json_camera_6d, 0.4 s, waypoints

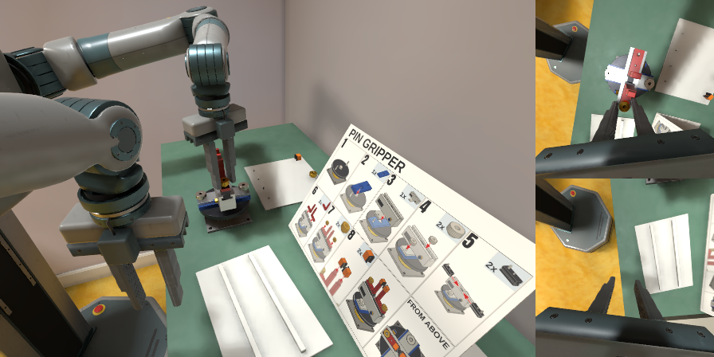R -163 174 421, 3 84 55, 100 -7 5, 44. L -104 3 674, 3 83 55, 75 -38 54, 30. Base. Camera 519, -3 -84 -55
{"right": {"position": [-0.163, 0.174, 0.421], "rotation": [-0.079, -0.544, 0.836, 0.996, -0.070, 0.049], "gripper": 0.044}, "left": {"position": [-0.104, 0.003, 0.674], "rotation": [-0.661, -0.396, 0.637, 0.749, -0.382, 0.541], "gripper": 0.030}, "base": [0.000, 0.000, 0.000]}

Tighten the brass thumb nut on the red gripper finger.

{"right": {"position": [-0.163, 0.174, 0.422], "rotation": [-0.079, -0.544, 0.836, 0.996, -0.070, 0.049], "gripper": 0.044}, "left": {"position": [-0.104, 0.003, 0.673], "rotation": [-0.985, 0.115, -0.129, -0.171, -0.536, 0.827], "gripper": 0.030}, "base": [0.000, 0.000, 0.000]}
